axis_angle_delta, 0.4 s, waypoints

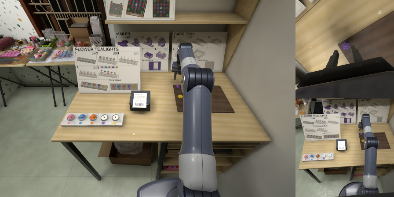R 734 -144 83, 16 -7 -99, -37 -93 0, 42. Base. Head -6 45. Camera 23 144 632, 70 -7 -71, -10 -99 0

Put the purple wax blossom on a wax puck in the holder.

position: 0.1 -0.2 -5.8; rotation: -0.53 -0.64 0.56 0.6
base: 0.0 0.0 0.0
